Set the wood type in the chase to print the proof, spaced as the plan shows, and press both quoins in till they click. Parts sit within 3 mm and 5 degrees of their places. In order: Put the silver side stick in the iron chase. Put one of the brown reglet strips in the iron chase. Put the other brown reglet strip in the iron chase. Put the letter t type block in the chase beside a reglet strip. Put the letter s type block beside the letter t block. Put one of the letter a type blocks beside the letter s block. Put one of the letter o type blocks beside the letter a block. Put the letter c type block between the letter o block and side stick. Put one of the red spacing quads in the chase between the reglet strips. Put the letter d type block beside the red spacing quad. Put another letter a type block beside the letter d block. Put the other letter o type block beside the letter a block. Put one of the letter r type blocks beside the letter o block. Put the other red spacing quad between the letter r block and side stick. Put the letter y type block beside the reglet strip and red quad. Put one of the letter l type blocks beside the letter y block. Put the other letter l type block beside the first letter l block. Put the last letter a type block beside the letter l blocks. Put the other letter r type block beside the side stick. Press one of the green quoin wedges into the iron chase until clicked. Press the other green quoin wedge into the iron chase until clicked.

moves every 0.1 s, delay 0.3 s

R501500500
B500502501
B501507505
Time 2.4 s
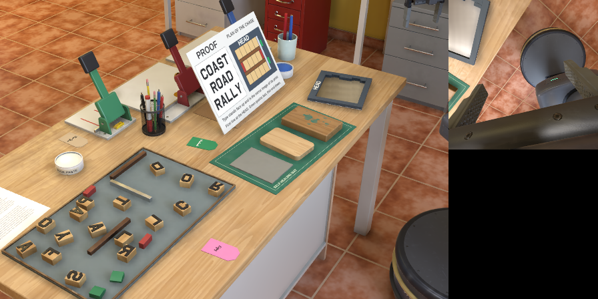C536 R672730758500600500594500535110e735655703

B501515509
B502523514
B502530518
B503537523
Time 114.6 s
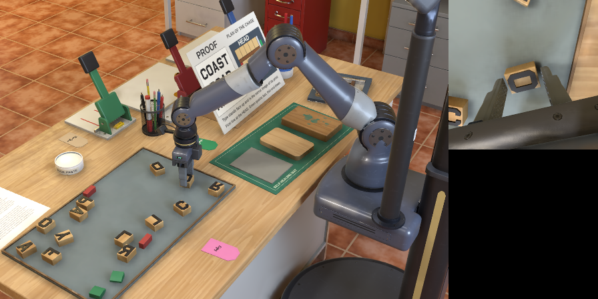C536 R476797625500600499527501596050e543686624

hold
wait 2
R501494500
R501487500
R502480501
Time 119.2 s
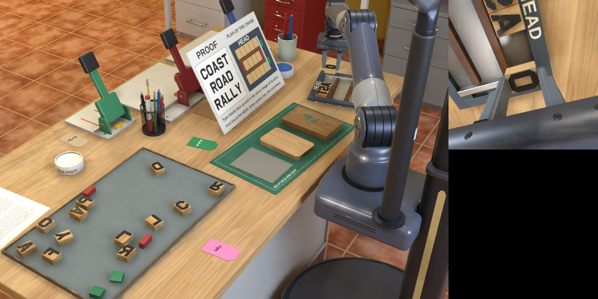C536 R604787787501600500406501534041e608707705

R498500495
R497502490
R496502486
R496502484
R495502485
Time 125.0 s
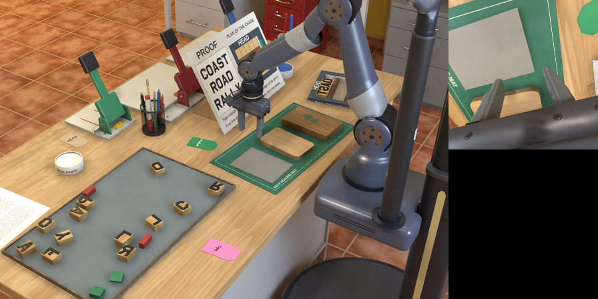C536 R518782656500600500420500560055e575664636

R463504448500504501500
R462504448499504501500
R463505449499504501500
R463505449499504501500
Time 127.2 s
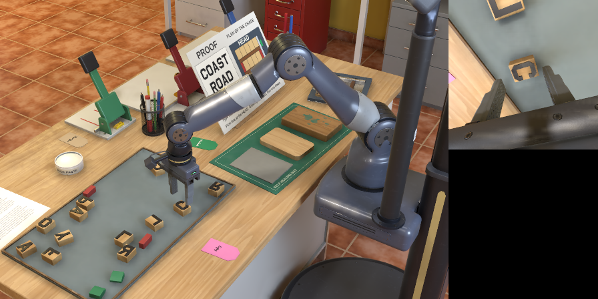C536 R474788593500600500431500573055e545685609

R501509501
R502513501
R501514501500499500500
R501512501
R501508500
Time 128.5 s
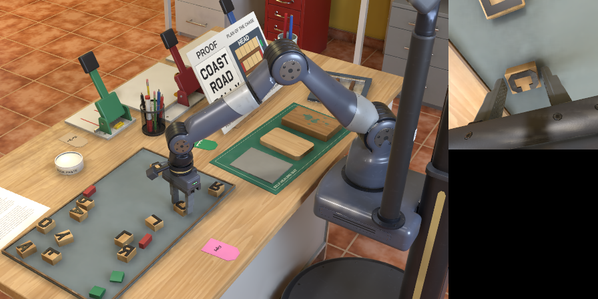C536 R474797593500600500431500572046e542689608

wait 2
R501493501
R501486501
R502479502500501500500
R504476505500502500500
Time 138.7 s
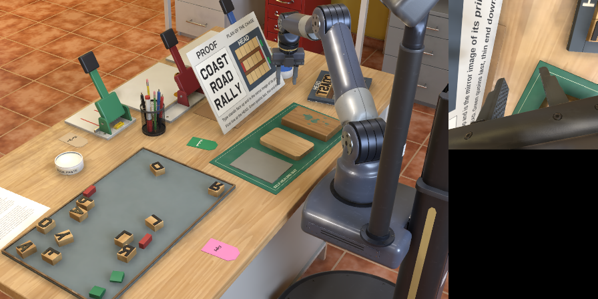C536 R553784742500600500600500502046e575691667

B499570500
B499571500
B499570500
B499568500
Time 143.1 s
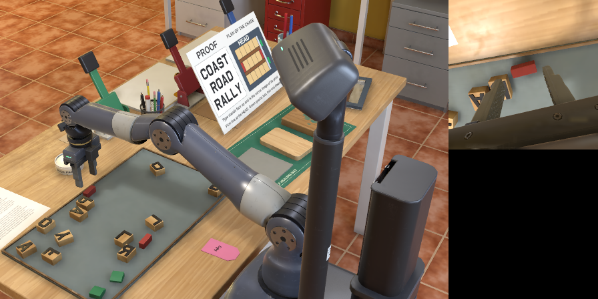C536 R403788612500600500545500589055e473714567

hold
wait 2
R502499501
R502499502
hold
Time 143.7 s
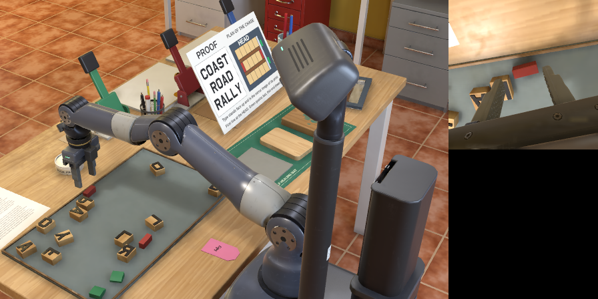C536 R403788612500600500545500589055e473714567

hold
hold
R500505500500500500495
R499511501
R499514501
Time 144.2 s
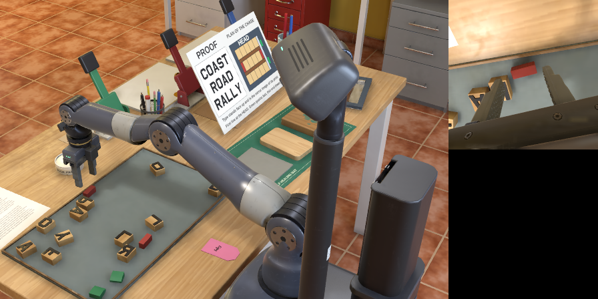C536 R403788613500600500545500589055e473714567

R499514500500501501500
R500512500
R501509500
R501507500
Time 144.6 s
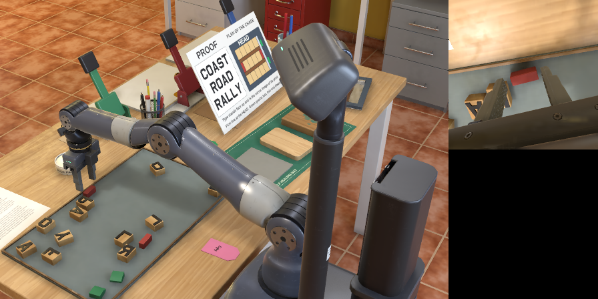C536 R402794613500600500545500589050e472718568

R501504500
hold
R501499500
R501499500500500500485
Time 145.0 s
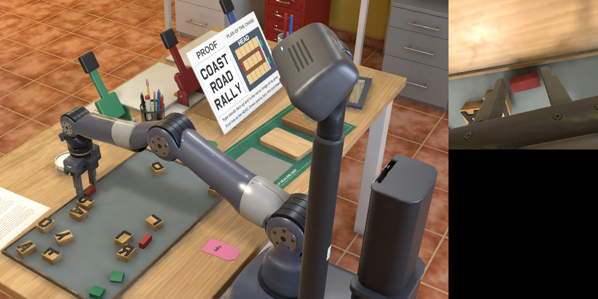C536 R402797613500600500546500589050e472719568

hold
hold
R501499499
hold
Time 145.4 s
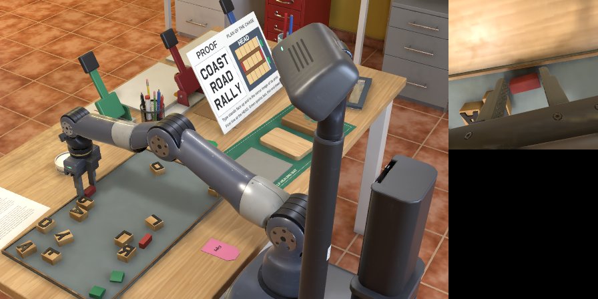C536 R402797613500600500546500589041e472719568

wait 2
R501493500
R501487500
R502480500
R506477502500501500500
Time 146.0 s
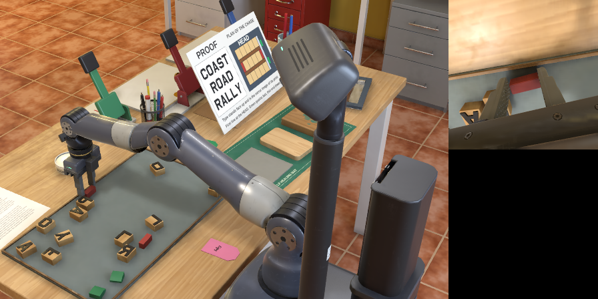C536 R402796613500600500546500589041e472719568

R516476506500504500500
R528478511500507500500
R541480516500510500500
R550482520500513500500
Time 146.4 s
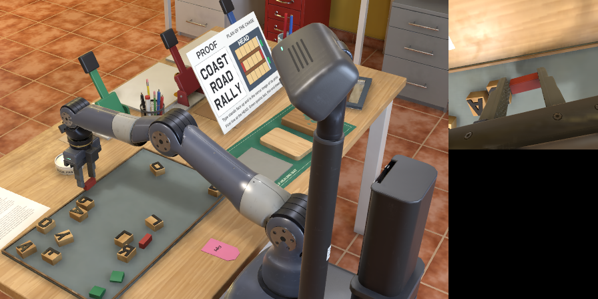C536 R405787614500600500548500588041e475712568

R556485522500515500500
R556490522500514499500
R556494523500514499500
R555497523500515500500
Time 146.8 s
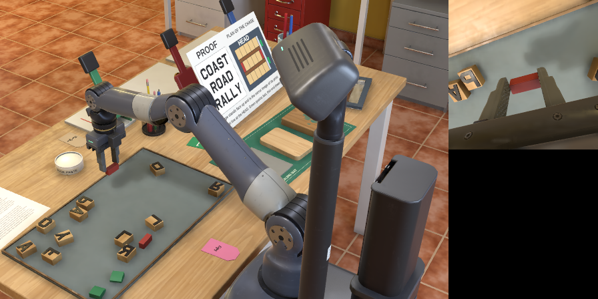C536 R426780623499600500563500577041e488696570

R557499523500515500500
R556501523500514500500
R557504523500514500500
R555505522500514499500
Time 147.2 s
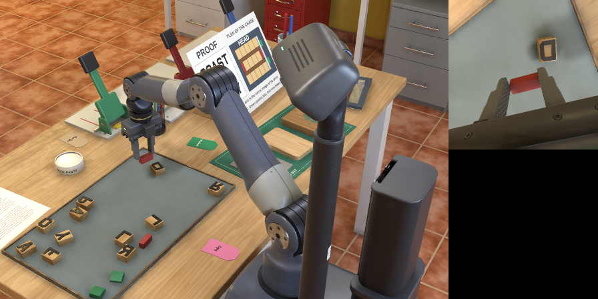C536 R450778633499600500579500561041e501687573

R547505519500512499500
R540505516500510500500
R527503510500507500500
R516501505500504500500
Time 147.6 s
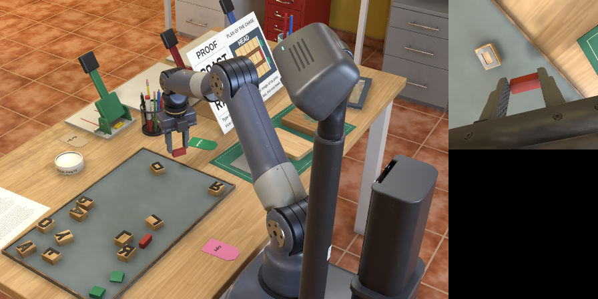C536 R473781643500600500590500544041e512684577

R507501502
R502500500501501500500
hold
hold
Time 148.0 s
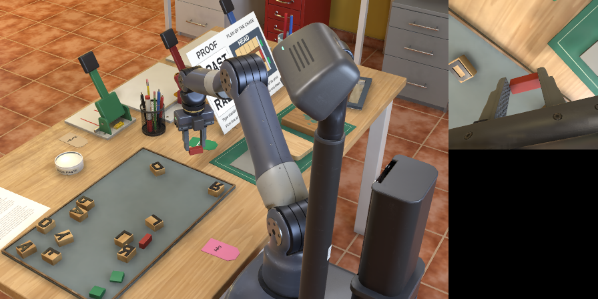C536 R481782646499600500593501538041e515684579

R501499500
hold
B500497500
B500490500
B500479500
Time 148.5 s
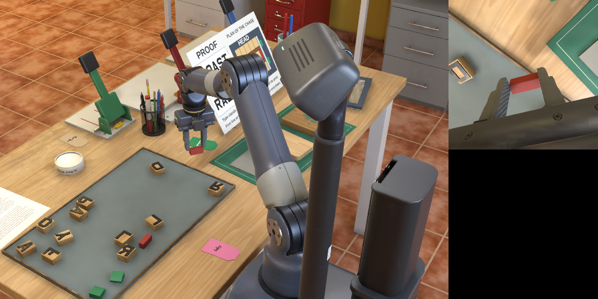C536 R481782646500600500593500537041e515683579

B500468500
R501500501499500500500 B501458500
B501451500
B501444499
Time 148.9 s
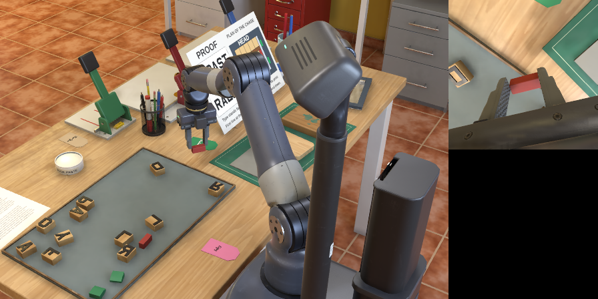C536 R484782651500600501593500537041e520683586

B500438499
B500435500
B501435500
B501435500
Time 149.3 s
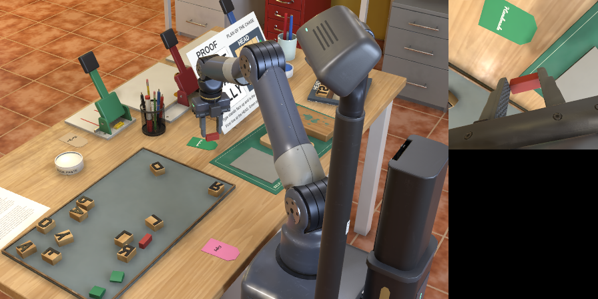C536 R497782670500600500593500537041e533684606

B501437499
R501499499 B500442499
B500447500
B501455500
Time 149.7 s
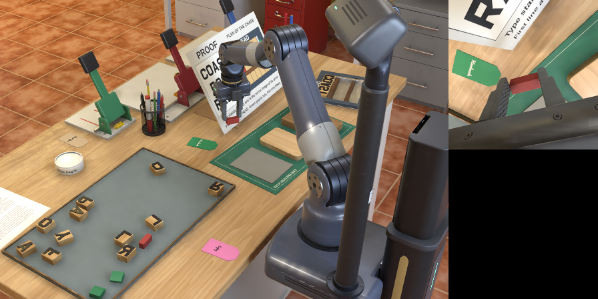C536 R513782695500600500593500537041e549684630

B501464500
B500473500
B500485500
hold
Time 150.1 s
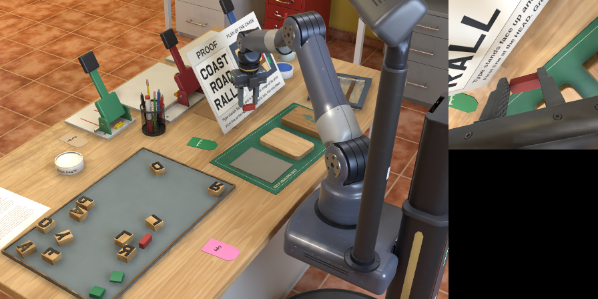C536 R525782713500600500593500537041e560684647

hold
hold
hold
R506499502500501500500
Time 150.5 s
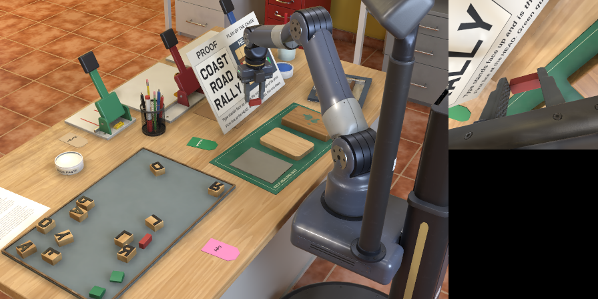C536 R528782718500600500593500537041e562684650

R512497504500503500500
R522496508500506500500
R532495512500508500500
R542495516500510500500
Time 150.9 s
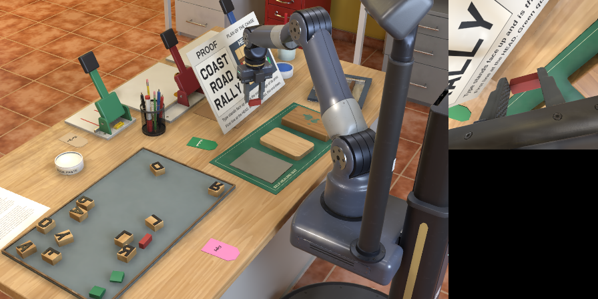C536 R530782718500600500593500536041e563684651

R550495520501513500500
R553497521501514500500
R555499522500514500500
R555501522500514500500
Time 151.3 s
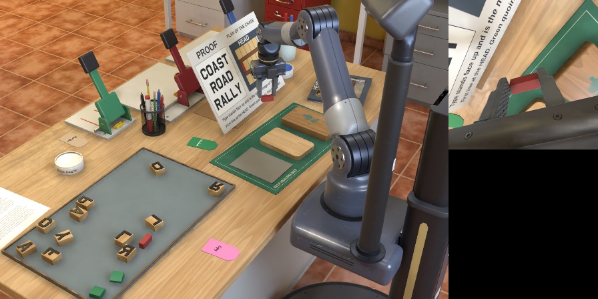C536 R545780725500600500597500523041e572683653

R554503522500514499500
R554505521501514499500
R553507521501514500500
R553509521500514500500
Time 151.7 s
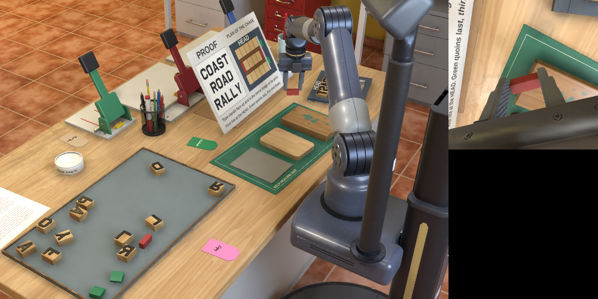C536 R569780735499600500600501501041e582687659

R551510520500514500500
R544510518501512499500
R535509514501509499500
R524506509500506500500
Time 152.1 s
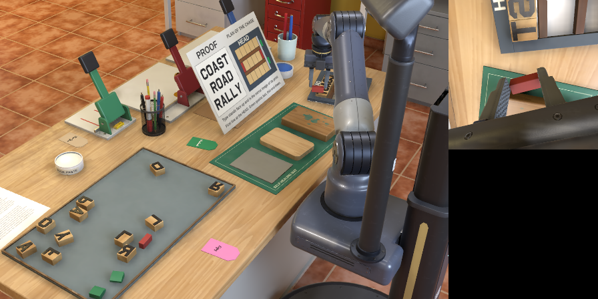C536 R592784744499600500598501480041e593695666

R514503505500504500500
hold
hold
R499499499
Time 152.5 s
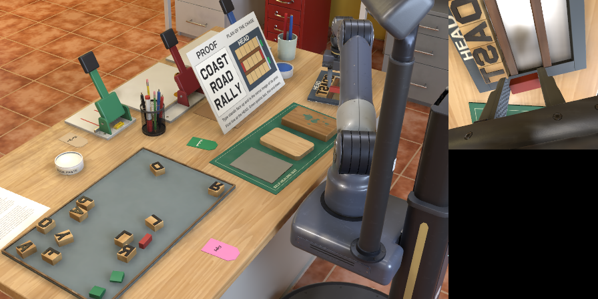C536 R606788750500600500594500467041e599701670

hold
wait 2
R499499498
hold
R499499498
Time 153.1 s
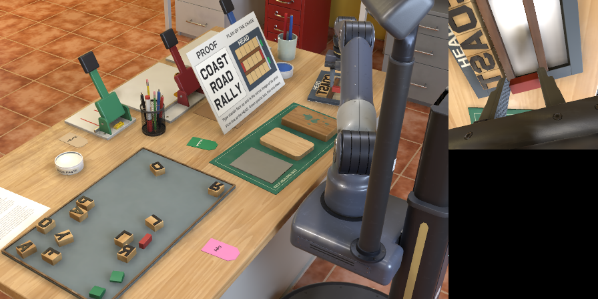C536 R606788750500600500594500467041e599702670

R499499499
hold
hold
R502502500
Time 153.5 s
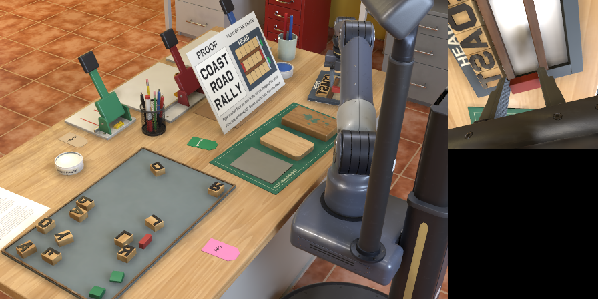C536 R606788750500600500594500467041e599701670

R504505501
R503507500
R502507500
R501508499
R500508499
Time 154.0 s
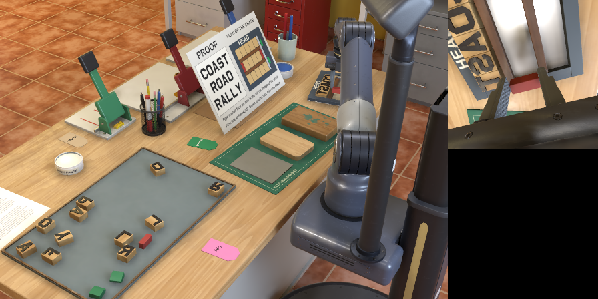C536 R607790751500600500594500467041e599702671

R500509499
R500509500
R499508500
R497506500
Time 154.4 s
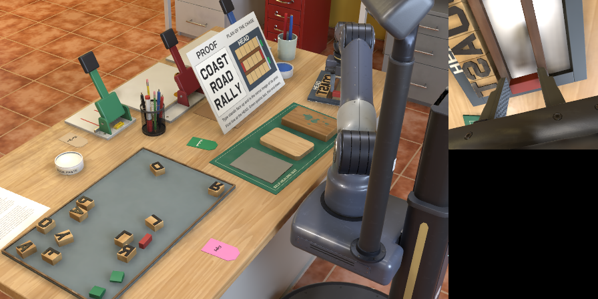C536 R607794751500600500594500467041e600704671

R497504499
R497502498
R497501498
R497500499
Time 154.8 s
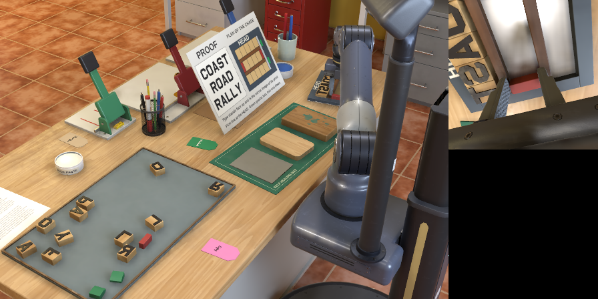C536 R606797751500600500594500467041e599706672

hold
R499500499
hold
hold
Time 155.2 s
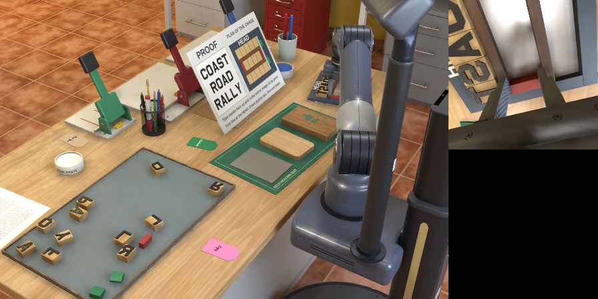C536 R606798751500600500594500467041e599706672

R499499499500500500510
R499499499500500500505
hold
hold
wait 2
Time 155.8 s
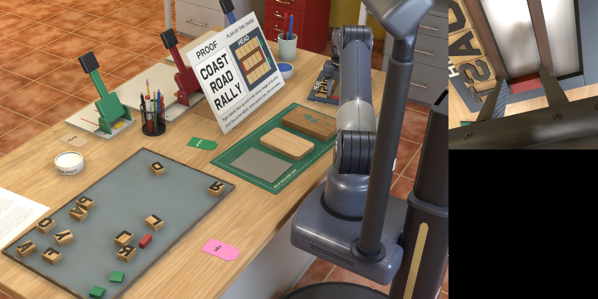C536 R605798750500600500594500467046e599706672

R500493499
R499487498
R495481496501501500500
R489478491
R476479482500503500500
R464484473500505501500
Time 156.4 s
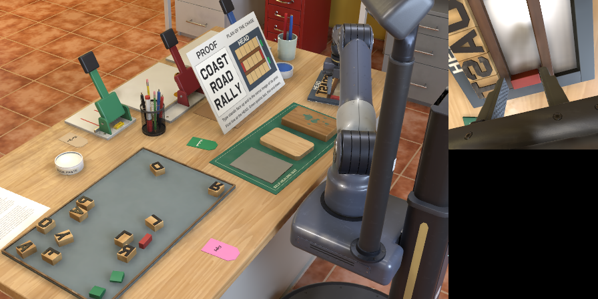C536 R604793750500600501594500466046e598702671

R455487467500506501500
R452491465500506500503
R450493464499506500500
R450493463499506500500
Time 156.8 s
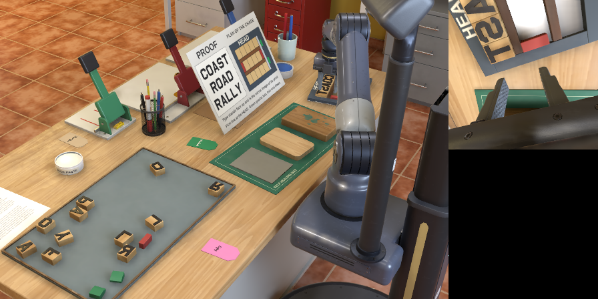C536 R590786739500600501592501460046e591690662

R450493463500506500500
R449493463500506501500
R450494463500506501500
R451496464500507500503
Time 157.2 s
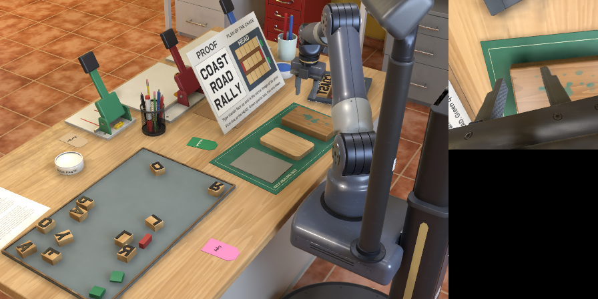C536 R568783724500600501588500452049e581679652

R449497463499507500500
R450498464499506501500
R451499464500506501500
R450500464500506501500
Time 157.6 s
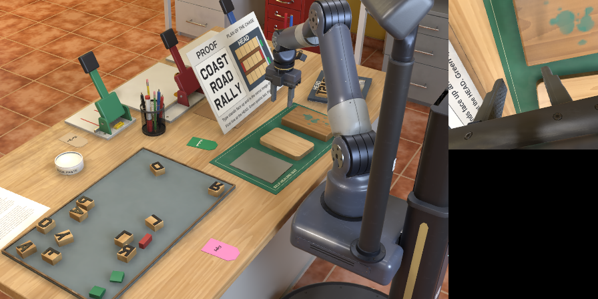C536 R546781707501600501582500443052e571674642

R450501464499506501500
R451501464499506500503
R451502464500506500500
R450503464500506501500
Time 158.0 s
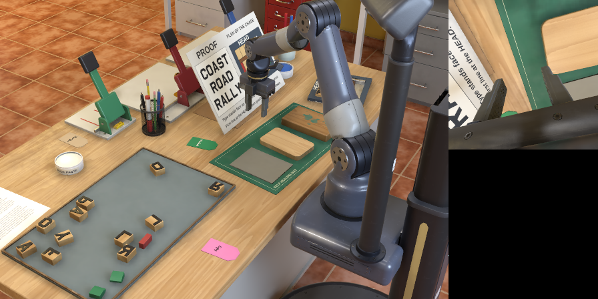C536 R521781690500600500576500435052e562672635

R451503464500507501500
R451503465500507501500
R451503465499506501500
R451504465499506500500
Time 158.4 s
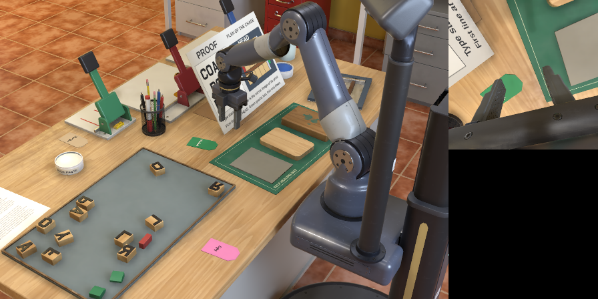C536 R502783675501600501570500429055e552673628

R450505464500506500500
R451505464500506501500
R451505464500506501500
R453505466500506501500
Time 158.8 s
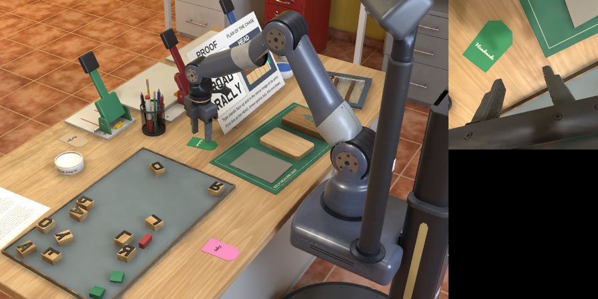C536 R480785660501600501563500422055e540678623

R458504469499505501500
R466503474499504501500
R477502483500503501500
R486501490500502500500
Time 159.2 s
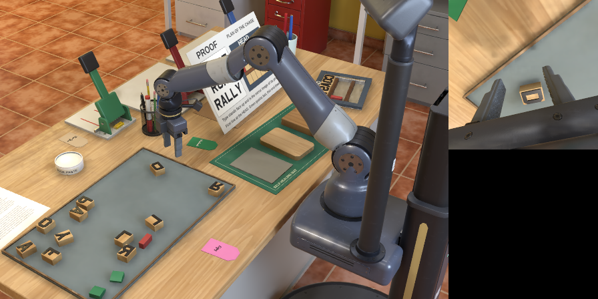C536 R459787645501600500556500417055e528686617

R495500496
R500499499
R501499500500500501500
hold
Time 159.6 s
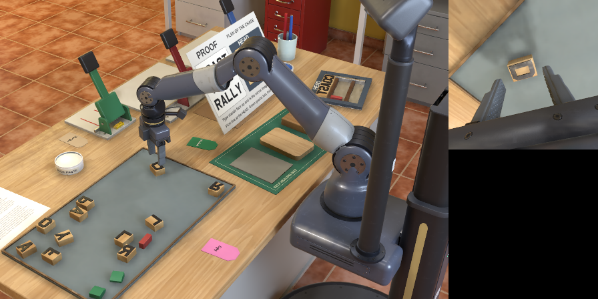C536 R452788639501600500553500415055e523690615

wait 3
R502499501
R503499502
hold
hold
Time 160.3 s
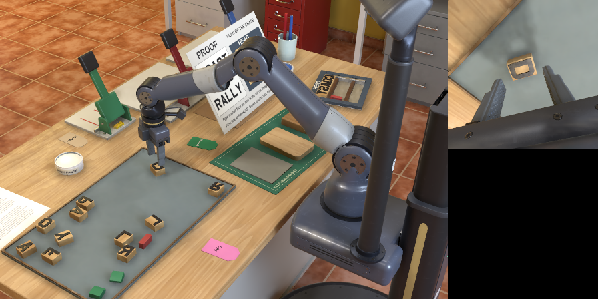C536 R452788639500600500553500415055e524690615

hold
R501504500500500500495
R501509500500499500500
R501513500
R501514500
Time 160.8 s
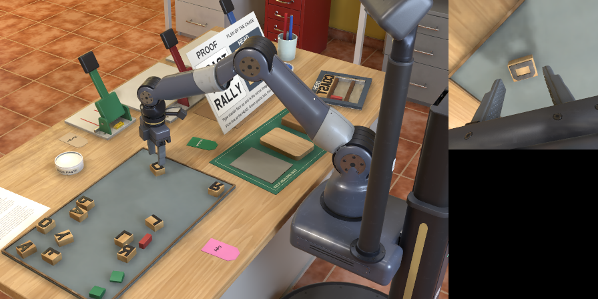C536 R452788640500600500553500415055e524690615

R501511500
R501508500
R501506500
R501504500
